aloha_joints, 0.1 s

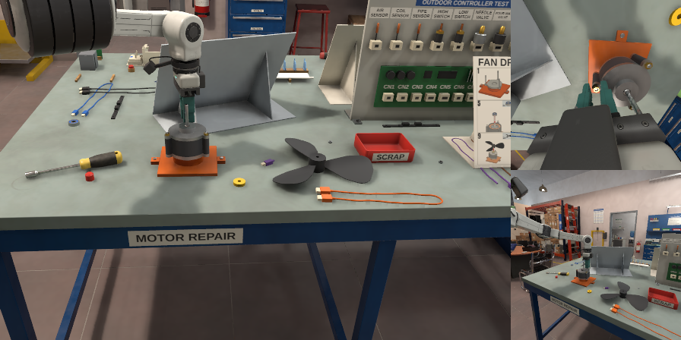R joints -42 77 97 76 -79 -80 27, 867 -5 989, 0 0 -100, -90 -44 0, 19. Torso joints 565. Base. Camera -205 -300 1479, 86 9 -51, 12 -99 4
[-0.725, 1.338, 1.693, 1.333, -1.374, -1.400, 0.474, 0.20, 0.565, 0.000, 0.000, 0.000]

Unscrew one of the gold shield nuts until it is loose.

[-0.725, 1.336, 1.692, 1.334, -1.373, -1.400, 0.471, 0.00, 0.565, 0.000, 0.000, 0.000]
